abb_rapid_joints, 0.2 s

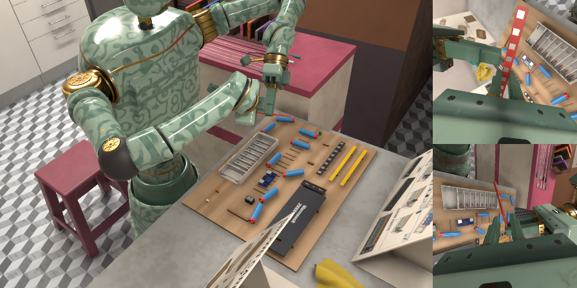R joints 103 28 -78 98 146 -82 70, 447 25 240, -26 63 -73, -27 68 68, 22. L joints 121 50 -102 124 110 -48 109, 474 61 223, 27 -65 -71, -26 66 -71, 15. Torso joints 257. Base. Camera 916 -653 851, -51 55 -66, 78 62 -8
T_ROB_R: MoveAbsJ [103.0,27.9,-78.4,97.8,146.0,-82.5,69.9], vmax, fine, tool0;
T_ROB_R: g_MoveTo 21.8;
T_ROB_L: MoveAbsJ [120.8,49.9,-101.7,123.5,110.4,-47.9,108.6], vmax, fine, tool0;
T_ROB_L: g_MoveTo 14.9;
Set_torso [257.2];
Set_base [0.0,0.0,0.0];

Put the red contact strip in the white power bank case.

T_ROB_R: MoveAbsJ [100.2,28.0,-77.7,98.1,144.7,-80.1,67.9], vmax, fine, tool0;
T_ROB_L: MoveAbsJ [120.8,49.8,-101.7,123.6,110.1,-47.8,108.8], vmax, fine, tool0;
T_ROB_L: g_MoveTo 6.8;
Set_base [0.2,0.2,0.0];
